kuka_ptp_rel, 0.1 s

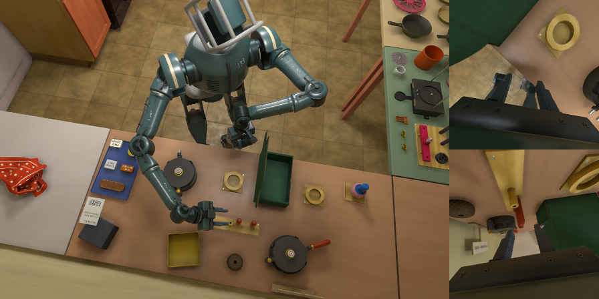R joints 74 42 -80 57 -46 58 -75, 635 -203 125, 27 78 -57, -94 34 1, 42. L joints 97 14 -100 116 -95 81 -77, 344 -11 122, 14 0 -99, 0 -100 0, 50. Torso joints 372. Base. Camera 806 -307 1335, -35 16 -92, 37 93 3

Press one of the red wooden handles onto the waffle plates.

R: PTP_REL {A1 -0.04, A2 -0.90, A3 0.13, A4 -1.62, A5 0.10, A6 0.50, A7 -0.62}
L: PTP_REL {A1 -0.02, A2 0.02, A3 -0.01, A4 -0.05, A5 0.00, A6 -0.02, A7 -0.06}
